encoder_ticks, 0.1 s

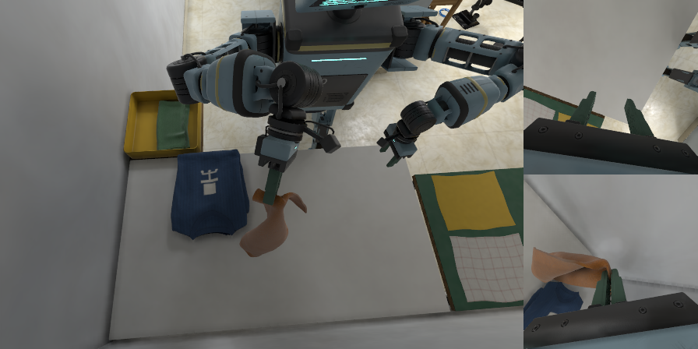R joints 127 35 -78 87 64 -99 -21, 573 -252 631, 73 -23 -65, 56 -33 76, 4. L joints 128 46 -118 130 -86 72 -3, 355 193 290, 13 1 -99, -98 -11 -13, 52. Torso joints 510. Base. Camera 708 -280 1114, -35 3 -94, 6 100 1
3490,2447,1161,3034,2779,921,1813,4,3507,2571,706,3532,1064,2869,2011,52,510,0,0,2048

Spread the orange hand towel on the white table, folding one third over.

3491,2447,1161,3034,2779,921,1812,0,3507,2571,706,3532,1064,2869,2011,52,510,0,0,2048
